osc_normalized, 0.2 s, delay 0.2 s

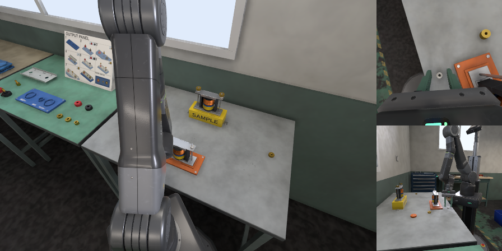R 344 -80 826, 38 18 -91, 41 -91 0, 38. Base. Head -27 47. Camera -97 -37 1508, 61 -31 -73, -45 -89 0

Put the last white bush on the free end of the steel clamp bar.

[-0.003, -0.002, -0.003, 0.000, 0.000, 0.000, 0.30, 0.000, 0.000, 0.000, 0.000, 0.000]
